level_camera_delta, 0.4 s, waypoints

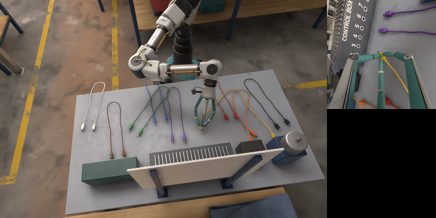R 141 997 458, -18 70 -69, 19 71 68, 8, tips 0 -7 197, 11 5 199, -11 5 199. Base. Camera 1039, -5 87 49, 100 6 0

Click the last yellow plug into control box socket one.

R550450460489472501504t500511496i473489488m525489489 B500500500
